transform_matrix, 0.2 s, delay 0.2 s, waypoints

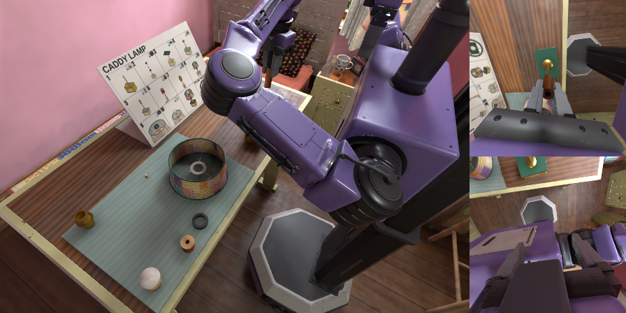R 147 -145 1166, 0 0 -100, 0 -100 0, 94. L 373 -117 1033, 0 0 -100, -95 31 0, 21. Base. Camera 175 546 1436, 26 -58 -77, -89 -46 5
right matrix: 1.000 0.000 -0.001 0.147 0.000 -1.000 0.001 -0.145 -0.001 -0.001 -1.000 1.166; gripper: 0.094
left matrix: -0.306 -0.952 -0.003 0.373 -0.952 0.306 -0.003 -0.117 0.004 0.002 -1.000 1.033; gripper: 0.021
base: 0.000 0.000 0.000

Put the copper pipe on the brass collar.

right matrix: 1.000 0.000 -0.001 0.147 0.000 -1.000 0.001 -0.144 -0.001 -0.001 -1.000 1.166
left matrix: -0.306 -0.952 -0.002 0.373 -0.952 0.306 -0.003 -0.117 0.004 0.001 -1.000 1.023; gripper: 0.010
